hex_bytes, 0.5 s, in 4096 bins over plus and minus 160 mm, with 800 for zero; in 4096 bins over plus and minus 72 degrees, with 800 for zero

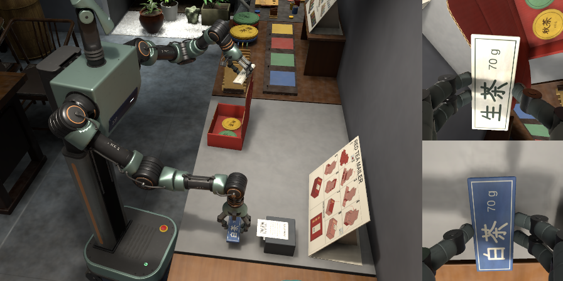R 75 1195 841, 0 100 0, 99 0 -11, 43, tips 0 -29 145, 12 31 146, -12 30 146. L 134 891 1455, 47 88 5, -68 33 65, 43, tips 0 30 145, 12 -30 146, -12 -30 146. Base. Camera 2054, -1 67 75, 100 1 0

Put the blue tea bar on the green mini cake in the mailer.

800800800800800800C748008008008008008008008008008BFBD788E67B884BB9C72800800800800800800800800800800800800
